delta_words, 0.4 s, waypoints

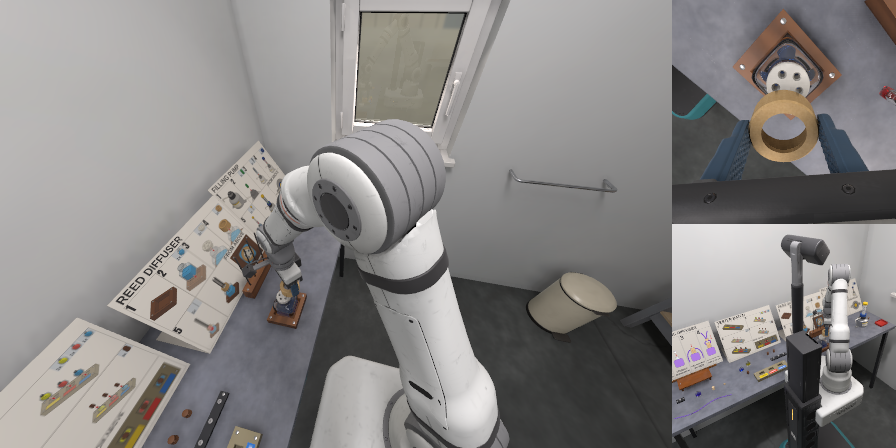R -142 615 351, 0 100 0, -61 0 79, 57. Base. Camera 766, 0 71 70, 100 0 0

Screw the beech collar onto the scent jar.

R up 1 near 1 tipaway 0 close 10 B505499510
